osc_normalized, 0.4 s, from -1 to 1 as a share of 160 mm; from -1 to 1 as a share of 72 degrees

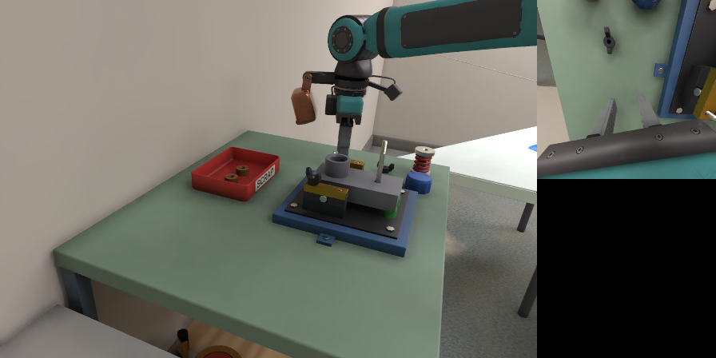R 829 -96 895, -1 0 -100, -53 85 1, 36. Camera 467 611 1190, 56 -71 -43, -77 -63 4

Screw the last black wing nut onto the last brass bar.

[-0.173, -0.122, 0.236, 0.000, -0.001, -0.043, 0.35]
